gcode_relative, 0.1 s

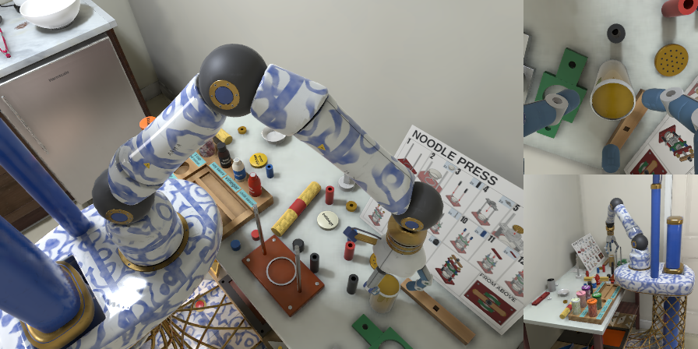R 384 -395 145, 0 -1 -100, 100 -8 0, 64, tips 0 -40 146, 35 20 146, -35 20 146. Base. Camera 41 -524 878, 34 54 -77, 77 -63 -10

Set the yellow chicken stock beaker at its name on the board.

G91 G1 X1.0 Y-0.6 Z-7.3
